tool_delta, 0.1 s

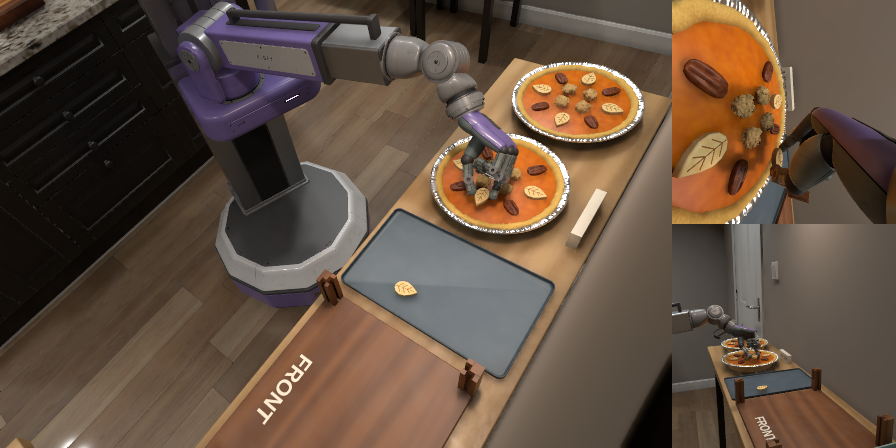R 155 637 506, -29 73 -62, 91 0 -42, 6, tips 14 29 122, 15 66 123, 7 34 81, -8 30 73, -17 31 66. Base. Camera 1543, -14 80 58, 99 17 0

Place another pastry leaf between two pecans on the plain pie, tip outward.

R505500505500500500494t500504499i501497500m500500500r500500499l501500500 B500500500
